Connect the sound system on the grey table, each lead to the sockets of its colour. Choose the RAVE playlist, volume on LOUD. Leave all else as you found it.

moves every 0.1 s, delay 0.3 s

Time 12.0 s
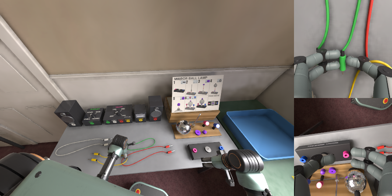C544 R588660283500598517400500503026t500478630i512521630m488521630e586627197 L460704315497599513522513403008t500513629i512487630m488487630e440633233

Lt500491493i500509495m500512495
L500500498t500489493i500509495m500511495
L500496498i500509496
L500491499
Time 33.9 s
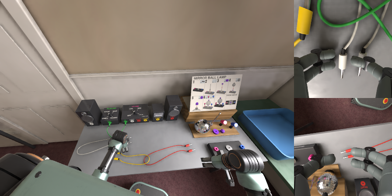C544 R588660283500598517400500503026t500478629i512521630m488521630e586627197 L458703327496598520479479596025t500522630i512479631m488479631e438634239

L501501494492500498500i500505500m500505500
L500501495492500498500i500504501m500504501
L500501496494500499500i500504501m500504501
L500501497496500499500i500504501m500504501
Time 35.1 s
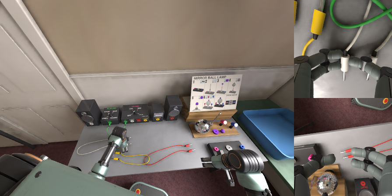C545 R588660283500598517400500503026t500478629i512521630m488521630e586627197 L459703323500600503479497598008t500517629i512491630m488491630e437635245

L499490500
hold
hold
L500500499
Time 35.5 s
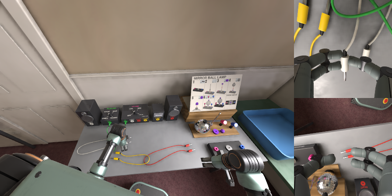C544 R588660283500598517400500503026t500478629i512521630m488521630e586627197 L459695323500600503479497598008t500516629i512492630m488491630e436634245

hold
hold
L502491507500497500500
L506485514500491500500
L508487520499480499500
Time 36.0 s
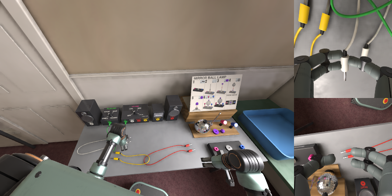C544 R588660283500598517400500503026t500478629i512521630m488521630e586627197 L459694323500600503479497598008t500516629i512492630m488491630e436634245

L509494522499469499500
L509498523499464500500
L509499522499463500500
L508499521500464499500t500485491i500512492m500512493
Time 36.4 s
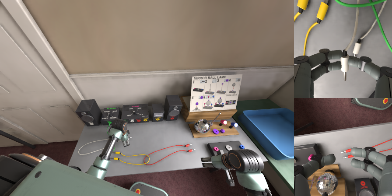C544 R588660283500598517400500503026t500478629i512521630m488521630e586627197 L461690329500600502460498592008t500516629i512492630m488491630e438635251

L508499522500463499500t500487492i500511493m500511494
L508499524500462500500
L507500526499463500500t500485491i500512492m500512493
L507505529499466500500t500487492i500511493m500511494
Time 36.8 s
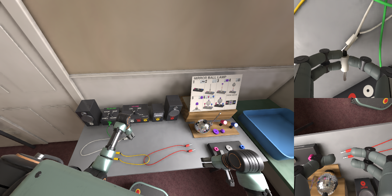C545 R588660283500598517400500503026t500478629i512521630m488521630e586627197 L465690338500600501419500558008t500516629i512492630m488491630e443634261

L507510530500470500500
L505513525500481500500t500486492
L502511519t500484490i500513492m500513492
L500507511t500483489i500514491m500514491
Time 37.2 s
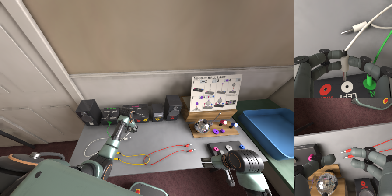C545 R588660283500598517400500503026t500478629i512521630m488521630e586627197 L468691348500600499401500517008t500516629i512492630m488491630e447632272

L500503506501500500500t500486491i500512492m500512493
Lt500487492i500511493m500511494
hold
hold
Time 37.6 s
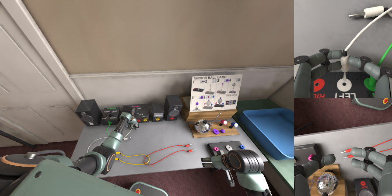C545 R588660283500598517400500503026t500478629i512521630m488521630e586627197 L470696357500600498400500500007t500516629i512492630m488491630e449629281

L500499500
L500499502
L500499504501500499500
L499499505
L499499505
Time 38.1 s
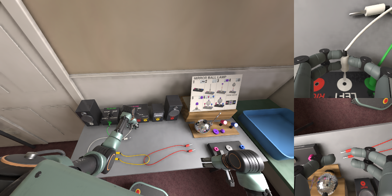C545 R588660283500598517400500503026t500478629i512521630m488521630e586627197 L470696358500600499400500500008t500516629i512492630m488491630e449628282

L499499505
L499499505
L499499505
L499499503
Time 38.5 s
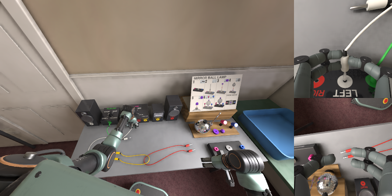C545 R588660283500598517400500503026t500478629i512521630m488521630e586627197 L470696360501600500400501500008t500516629i512492630m488491630e449628284

hold
hold
hold
L499499505
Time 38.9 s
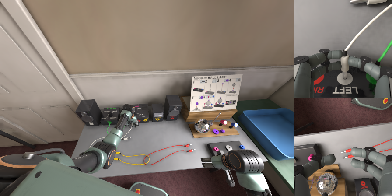C545 R588660283500598517400500503026t500478629i512521630m488521630e586627197 L470696362501600500400501500008t500516629i512492630m488491630e450627286

L499499510
L499497513
L498496515t500485491i500513492m500512493
L498496516t500484490i500514491m500513492
L498495519t500482488i500516490m500515491
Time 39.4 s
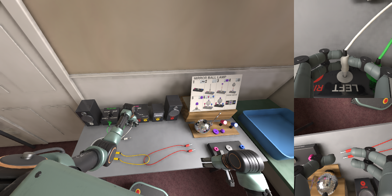C544 R588660283500598517400500503026t500478630i512521630m488521630e586627197 L470696364500600500400500500008t500516629i512491630m488491630e450626288

L498494523i500515491
L498493522
L498493519
L498493518
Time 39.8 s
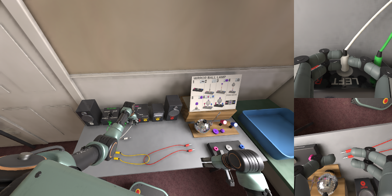C544 R588660283500598518400500503026t500478629i512521630m488521630e586627198 L469696369500600499400500500008t500516629i512491630m488492630e450623294

L499495513
L499496508502500500500
L499497503
L500498499
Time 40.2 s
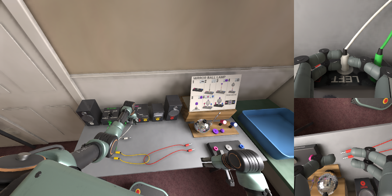C544 R588660284500598518400500503026t500478629i512521630m488521630e586627199 L469696370500600498400500499008t500516629i512491631m488492630e451621297

L500498498
L500499498
hold
Lt500483488i500513491m500514491
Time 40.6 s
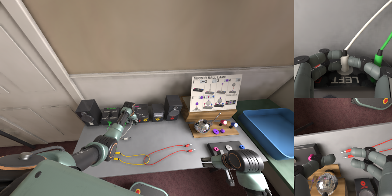C545 R588660283500598517400500503026t500478629i512521630m488521630e586627197 L469696368500600500400500499007t500516629i512492630m488492630e450623292

Lt500486491i500511493m500511493
Lt500487492i500510494m500510494
L500498498
hold
L500499499t500493496i500505497m500506497
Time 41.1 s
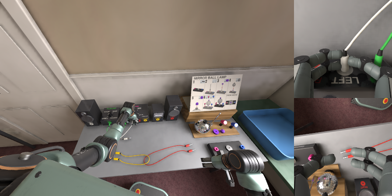C545 R588660283500598517400500503026t500478629i512521630m488521630e586627197 L469696367500600500400500500007t500516629i512492630m488491630e450623291

L500499501t500500499i500501500m500501500
Lt500501500i500499500m500499500
L499499501t500502500i500498500m500497500
L499499501t500503500i500496500m500496500
L499498501t500507501i500489500m500490500
L500494499t500508500i500487499m500490500
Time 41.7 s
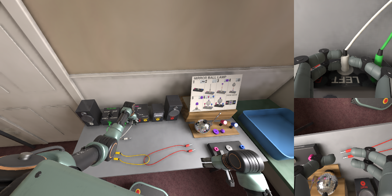C545 R588660283500598517400500503026t500478629i512521630m488521630e586627197 L469696368500600499400500500010t500518629i512490631m488491631e450623292

L500487495t500503500i500491500
L499483487500501500500t500499500i500497500
L496482478500502499500t500497500
L493487471500510498500
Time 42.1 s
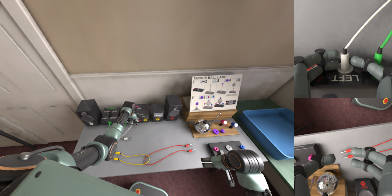C545 R588660283500598517400500503026t500478629i512521630m488521630e586627197 L469695368500600500400500499024t500524630i512482631m488483631e450623292

L490493467501524498500
L488497468502535497500
L488499472502539496500
L488499476502540496500
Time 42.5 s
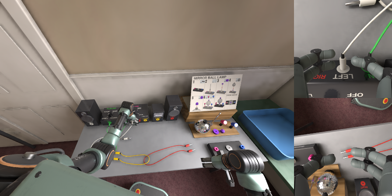C545 R588660283500598517400500503026t500478629i512521630m488521630e586627197 L468689361502600500400502505027t500523630i512479631m488479631e447628284

L489500478503540497500
L489500479504540497500
L489500479505540496500
L489502480505538496500
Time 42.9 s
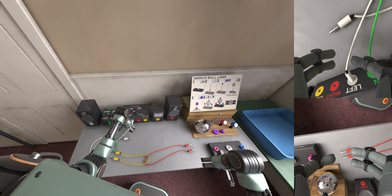C545 R588660283500598517400500503026t500478629i512521630m488521630e586627197 L464688349507600501416505555026t500522630i512479631m488479631e439632272

L489507481505536497500
L491513484504528498500
L493518488502516499500
L496517492
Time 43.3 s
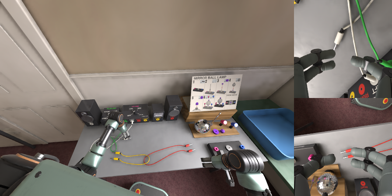C545 R588660283500598517400500503026t500478629i512521630m488521630e586627197 L459689341512599502459503591026t500522630i512479631m488479631e430633263

L498511495500501500500
hold
hold
L500500499
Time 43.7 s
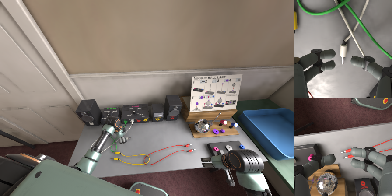C545 R589660283500598517400500503026t500478629i512521630m488521630e586627197 L456695336515599502484500599026t500522630i512479631m488479631e426632259

hold
hold
hold
L499505501
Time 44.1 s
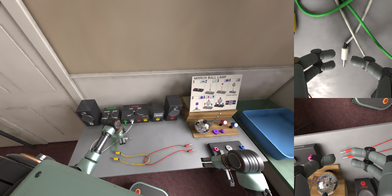C545 R588660283500598517400500503026t500478629i512521630m488521630e586627197 L456697335515599502485500599026t500522630i512479631m488479631e426633258

L499510503
L500512502
L500512500t500496500i500504500m500504500
L499511499t500495500i500505500m500505500
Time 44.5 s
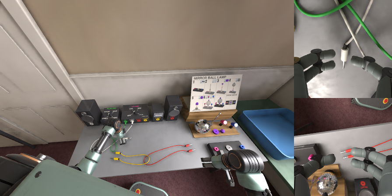C544 R588660283500598517400500503026t500478629i512521630m488521630e586627197 L456699336515599502484500599026t500522630i512479631m488479631e426633258

L499509499i500505500m500505500
L500505499t500496500i500505500m500505500
Li500505500m500505500
Lt500497500i500505501m500505500
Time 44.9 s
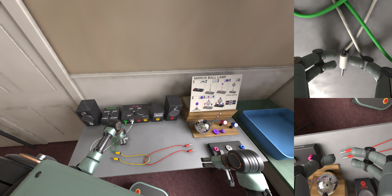C545 R588660283500598517400500503026t500478629i512521630m488521630e586627197 L456704336515599502484500599020t500519630i512482631m488482631e427633259

Lt500496499i500505500m500505500
Lt500501499i500505500m500501500
Lt500500499i500501500
Lt500492495i500506497m500507496
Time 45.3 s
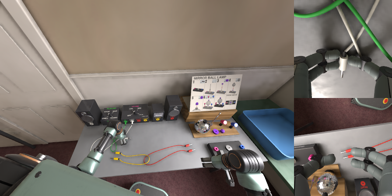C544 R588660283500598517400500503026t500478629i512521630m488521630e586627197 L456704336515599502484500599012t500517630i512488630m488487631e428633259

L499499500t500484491i500511494m500513493
L499495500t500480487i500515491m500516490
L499489499t500482489i500514492m500515492
L500476499t500486492i500511494m500512494
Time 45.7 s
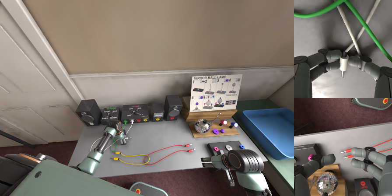C544 R588660283500598517400500503026t500478629i512521630m488521630e586627197 L456704336515599502484500599009t500516629i512490630m488489630e428633259

L500463499t500487492
L500458499t500487492
L500461499t500486491i500512493m500513493
L499472500t500484490i500514492m500515492
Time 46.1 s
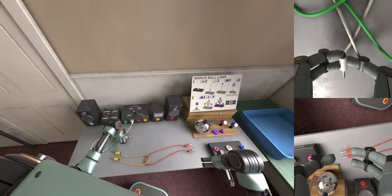C545 R588660283500598517400500503026t500478629i512521630m488521630e586627197 L456698336515599502484500599007t500514629i512490630m488489630e427633259

L499484500t500482488i500515491m500516491
L500493499t500481487i500516490m500517490
L500497499
hold
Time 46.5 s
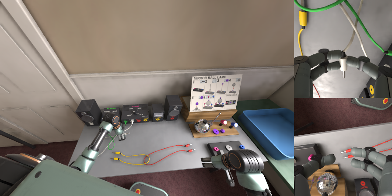C545 R588660283500598517400500503026t500478629i512521630m488521630e586627197 L456685336515599502484500599007t500514629i512490630m488489630e423632260

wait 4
L499500500
hold
hold
L500499499
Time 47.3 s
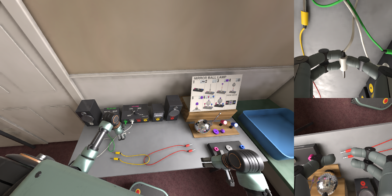C545 R588660283500598517400500503026t500478629i512521630m488521630e586627197 L456683336515599502484500599006t500513629i512490631m488489631e422631260

hold
B501502504
B505508517
B511517534
B516526550
B519532562
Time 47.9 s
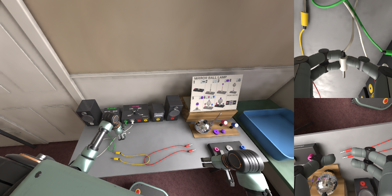C544 R588660283500598517400500503026t500478629i512521630m488521630e586627197 L456683337515599502484500599006t500513629i512490631m488489631e422631260

B521535568
B521535569
B519532563
B514525551
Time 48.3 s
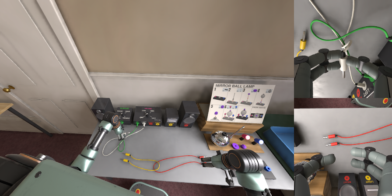C545 R588660283500598517400500503026t500478629i512521630m488521630e586627193 L455683337515599502484500599006t500513629i512490631m488489631e424631260

B510518536
B505508517
hold
hold
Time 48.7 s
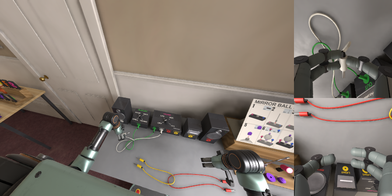C545 R589660282501599517400500503026t500478629i512521630m488521630e587627196 L456684336515599502484501599006t500513629i512490631m488489631e423631259

hold
hold
hold
hold
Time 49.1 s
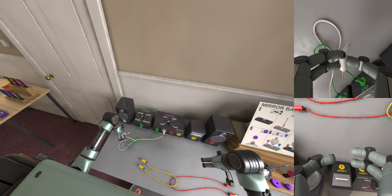C544 R588660283500598517400500503026t500478629i512521630m488521630e586627197 L456683336515599502484500599006t500513629i512490631m488489631e422631260

hold
hold
L496499504500494501500
L491499510500487501500
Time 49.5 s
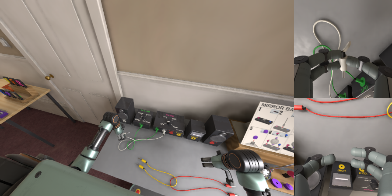C545 R589660283500599517400500503026t500478629i512521630m488521630e586627197 L456684336515599502484500599006t500513629i512490631m488489631e423631260

L489503514500477501500
L489507513500469501500
L489510513500465501500
L489510513501464501500
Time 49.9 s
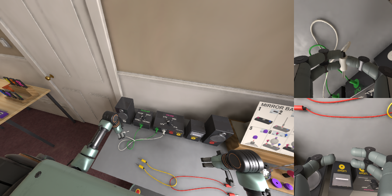C544 R588660283500598517400500503026t500478629i512521630m488521630e586627197 L454683339514599503476500597006t500513629i512490631m488489631e421631262

L491510514501465500500
L491509516502466499500
L493510520502469499500
L494511523502473499500
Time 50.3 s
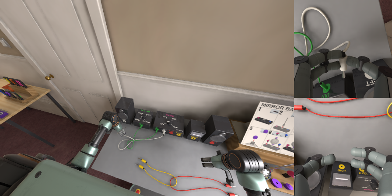C545 R588660283500598517400500503026t500478629i512521630m488521630e586627197 L449688345509599510430500571006t500513629i512490631m488489631e421631264

L498513520501484499500
L499512515500494500500
L500509509
L500504504501500500500
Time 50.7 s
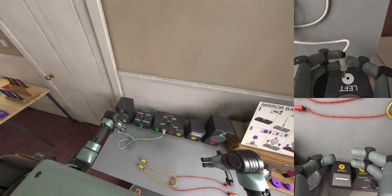C545 R589660283500598517400500503026t500478629i512521630m488521630e586627197 L447693354506599515407500536006t500513629i512490631m488489631e424630268

L500501501
hold
hold
hold
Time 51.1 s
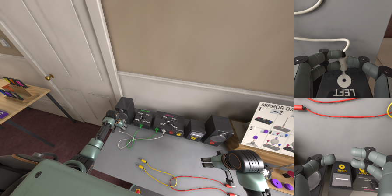C545 R588660283500598517400500503026t500478629i512521630m488521630e586627197 L447696358505599515406500534006t500513629i512490631m488489631e426630272

L500499501
L500499503
L501499504
L501499505
L501499505
